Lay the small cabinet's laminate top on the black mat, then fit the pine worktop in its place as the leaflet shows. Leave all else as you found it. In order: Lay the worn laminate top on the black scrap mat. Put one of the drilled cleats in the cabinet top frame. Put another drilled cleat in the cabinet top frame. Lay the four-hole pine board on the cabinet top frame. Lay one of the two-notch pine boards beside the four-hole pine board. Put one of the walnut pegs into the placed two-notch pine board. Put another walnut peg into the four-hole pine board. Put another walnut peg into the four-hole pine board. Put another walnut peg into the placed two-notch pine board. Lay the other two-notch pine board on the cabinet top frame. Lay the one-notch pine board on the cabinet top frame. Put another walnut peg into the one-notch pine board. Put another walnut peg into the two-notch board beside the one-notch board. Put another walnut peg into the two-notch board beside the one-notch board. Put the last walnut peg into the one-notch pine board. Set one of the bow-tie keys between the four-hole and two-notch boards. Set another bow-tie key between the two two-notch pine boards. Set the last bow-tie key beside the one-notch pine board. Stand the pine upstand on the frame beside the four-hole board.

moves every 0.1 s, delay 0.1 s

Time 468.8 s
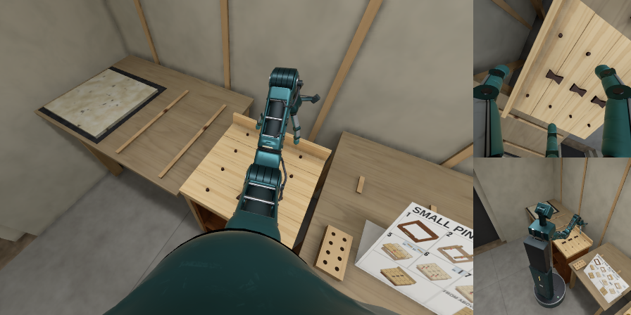C555 R541633379504600503451505413148t500416653i573542652m427542652e517614310

hold
hold
hold
hold
hold
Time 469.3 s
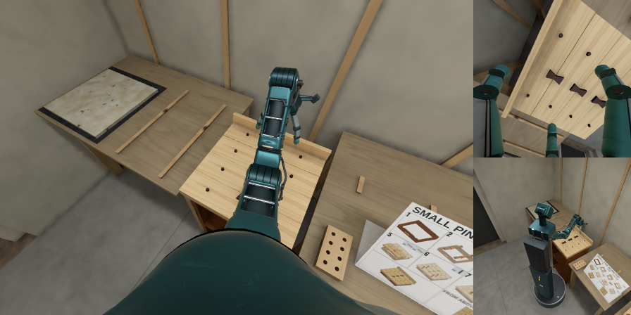C555 R541633380504600503451505413148t500416653i573542652m427542652e517614310

hold
hold
hold
hold
hold
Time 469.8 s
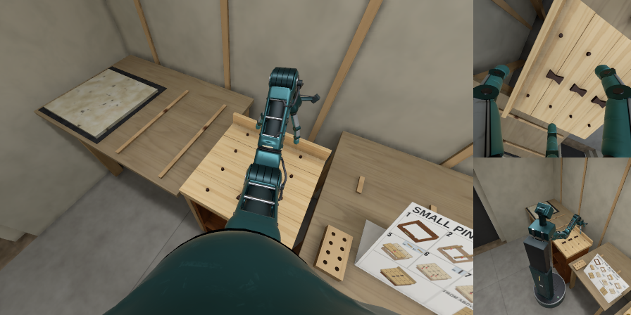C555 R541633380504600503451505413148t500416653i573542652m427542652e517614310

done
